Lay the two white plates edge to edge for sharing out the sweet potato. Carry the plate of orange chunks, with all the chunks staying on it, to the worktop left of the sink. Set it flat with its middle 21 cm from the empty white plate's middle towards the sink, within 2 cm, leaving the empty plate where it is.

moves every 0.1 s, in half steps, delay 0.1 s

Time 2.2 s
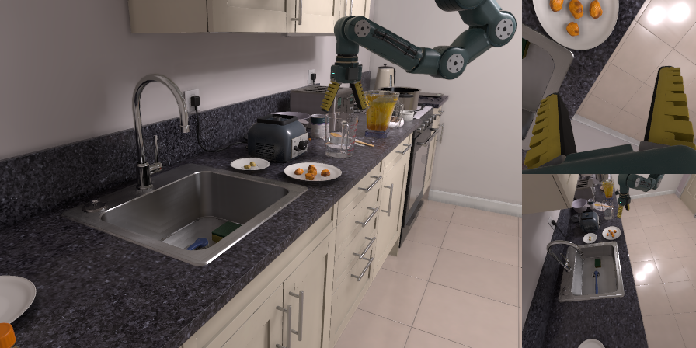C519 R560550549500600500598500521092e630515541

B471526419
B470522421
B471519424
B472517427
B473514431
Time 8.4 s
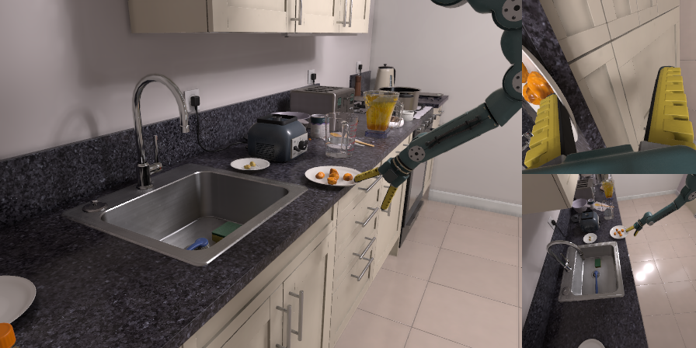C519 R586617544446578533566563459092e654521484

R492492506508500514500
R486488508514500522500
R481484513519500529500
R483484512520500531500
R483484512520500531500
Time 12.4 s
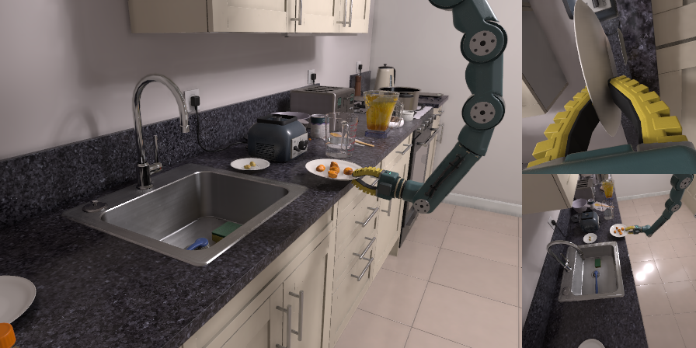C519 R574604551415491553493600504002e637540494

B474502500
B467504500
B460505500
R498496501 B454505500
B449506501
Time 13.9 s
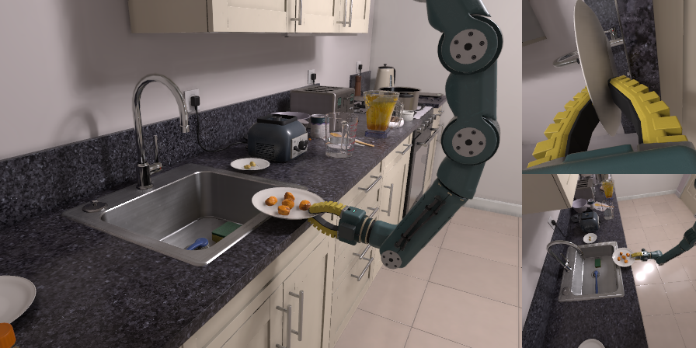C519 R528604475415491552493600504002e590540415

B434507500
B437507501
B442507501
B446507500
B452506500
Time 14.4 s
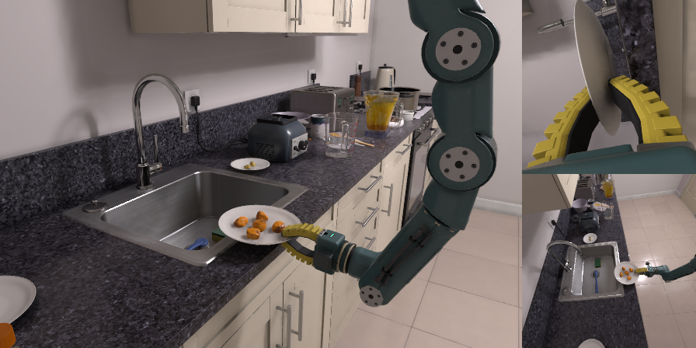C519 R510604445415491552493600504002e573540387

B458504500
B464504500
B471504500
B478503500
B485501500
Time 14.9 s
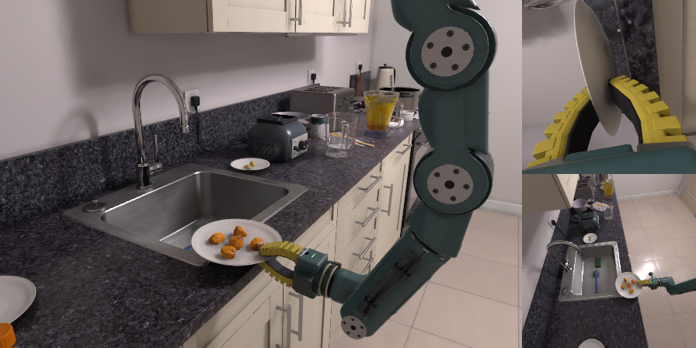C519 R500604428415491552492600504002e564540371

hold
hold
hold
hold
hold
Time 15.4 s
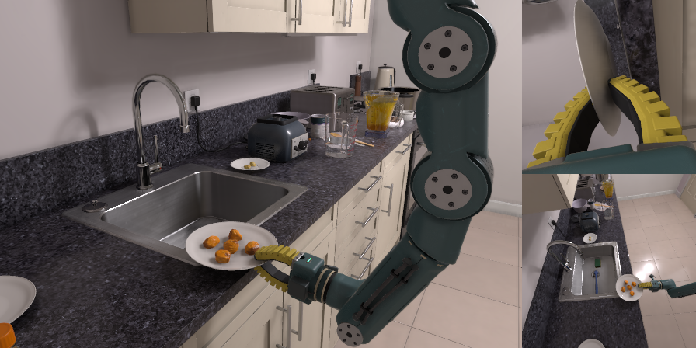C519 R499604426415491552493600504002e563540370

R487488501499498498500
R475478502498494495500
R456474504497490493500
R441478504494488492500
R422484506495486493500
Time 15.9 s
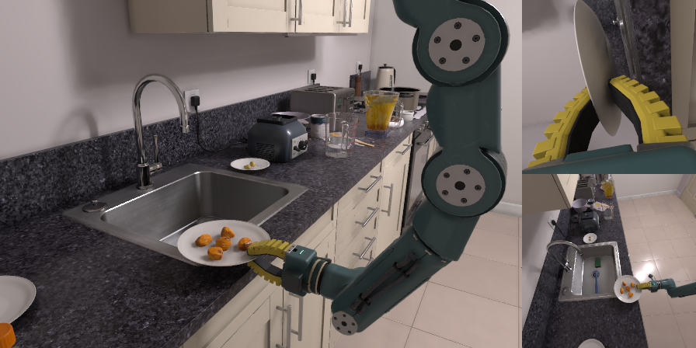C519 R492600427412498548498600501002e567537368

R410488504498484496500
R403492503500486500500
R403494503501486502500
R402498501501488502500
R400498502501490502500
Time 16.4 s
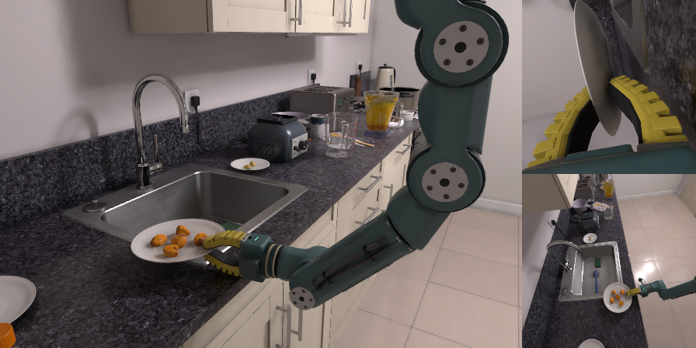C519 R467598427407502536501600499002e558541377

R402500501500490500500
R404502501500490500500
R405504502501492502500
R409502501501492502500
R422500502501494502500
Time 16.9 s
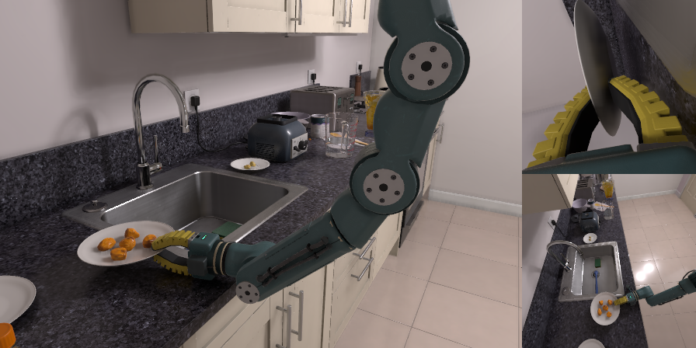C519 R441599427404502528502600499002e538544384

R439498501501496502500
R458498499
R471498499500498500500
hold
R496496502
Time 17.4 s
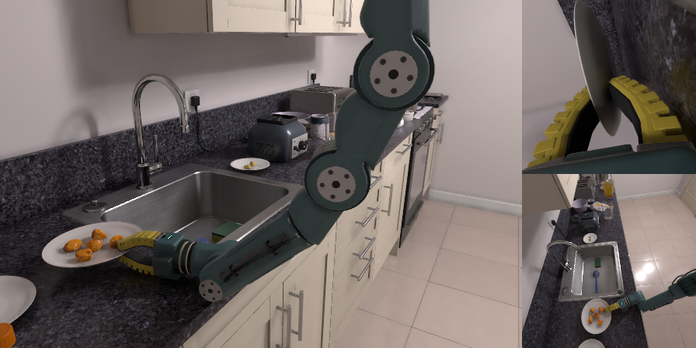C519 R428600427403503525503600499002e529544386

hold
hold
hold
hold
R500502500500500500500
R500508500498500495500
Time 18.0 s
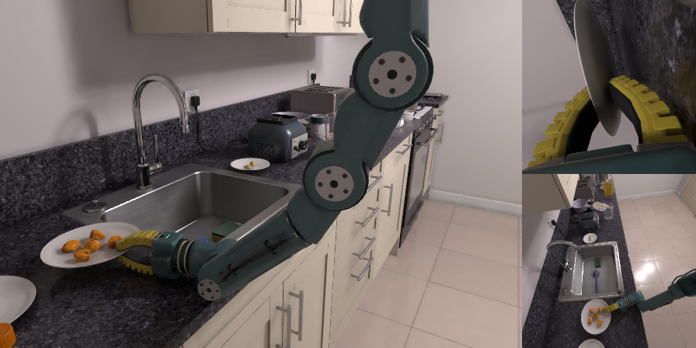C519 R428600427403503525503600499002e529544386

R500516500494500481500
R497520499492500471500
R490520502491500465500
R480518504491500465500
R473514508490500463500
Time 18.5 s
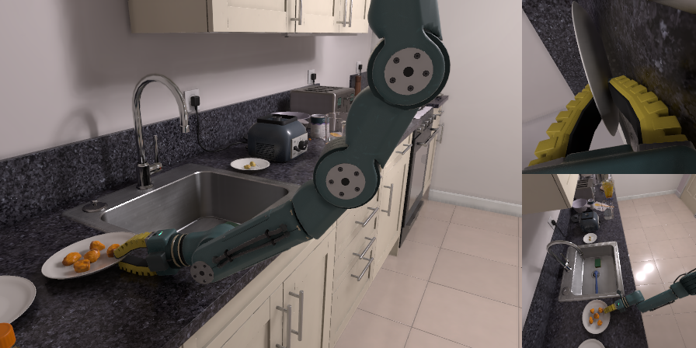C519 R426605428408530524529595492001e532542385

R468510507490500463500
R473504508492500471500
R480502504493500479500
R490502502496500486500
R492502501
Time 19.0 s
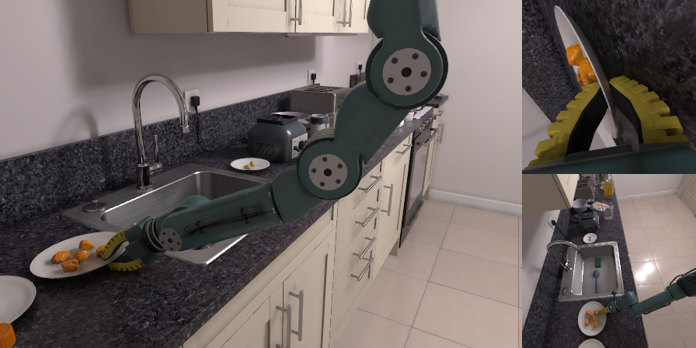C519 R420606429418553521551585487001e526540387

R496502500499500498500
hold
hold
R496498500498500490500
R494496501495500478510
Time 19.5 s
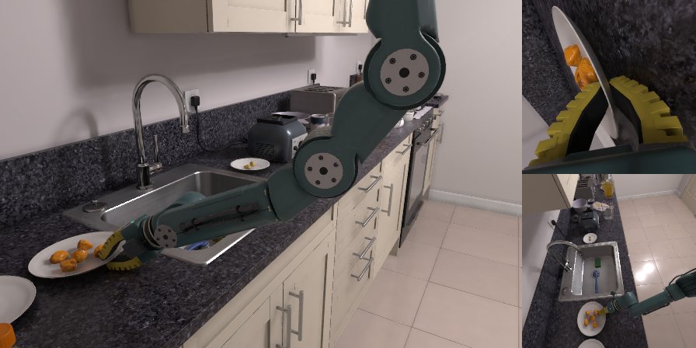C519 R419606430420557520555582486001e525539387

R494492501492500473500
R496492502492500471527
R506496499492500473500
R514498496494500476520
R525502493495500485500
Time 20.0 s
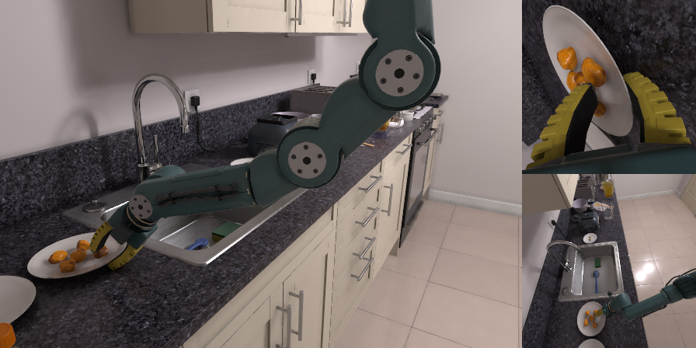C519 R419604430436575517573566481039e519536389

R537504490496500491500
R553496486498500495500
R561484484499500498524
R554464485
R545452489500500500537
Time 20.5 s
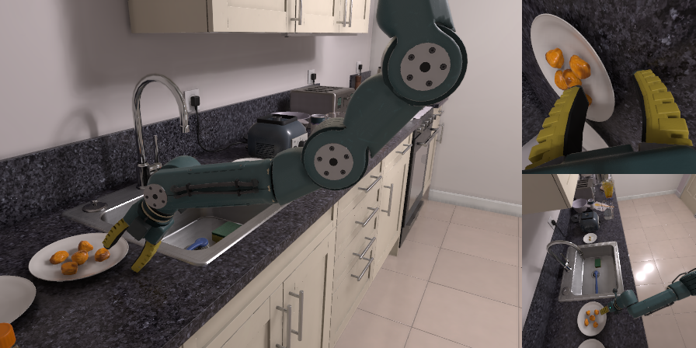C519 R432600426439578515575563480068e532536385

R532456493
R520468496
R507482497
hold
R498500501
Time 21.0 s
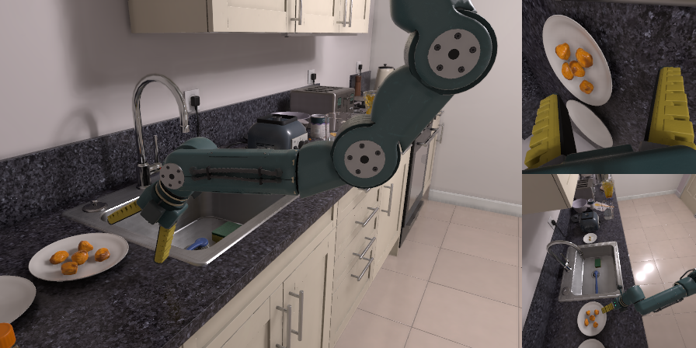C519 R437593425439578515576562480092e538535384

hold
hold
hold
hold
hold
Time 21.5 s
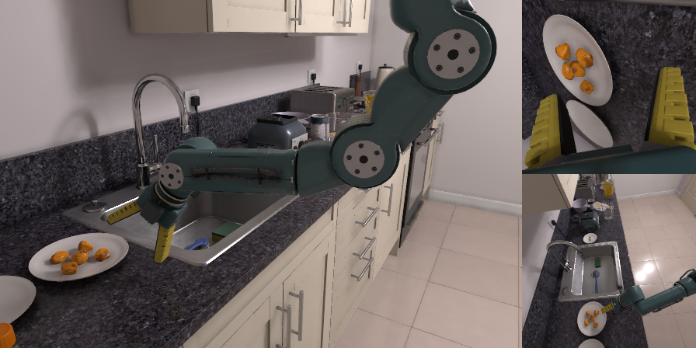C519 R436593425439578515576562480092e538535384

hold
hold
hold
hold
hold
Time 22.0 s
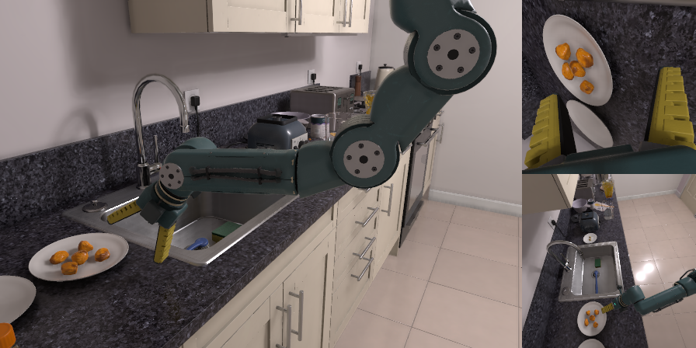C519 R436593425439578515576562480092e538535384

done
